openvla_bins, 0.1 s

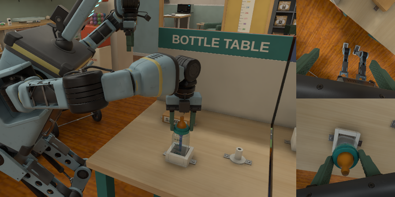R 115 97 790, 0 91 41, 100 1 -4, 55. L -86 -255 1127, -1 92 40, -5 40 -91, 110. Base. Camera 540, 1 -92 -40

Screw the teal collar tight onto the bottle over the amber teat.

128 128 128 127 164 144 117 128 128 128 128 128 128 255 128 128 128
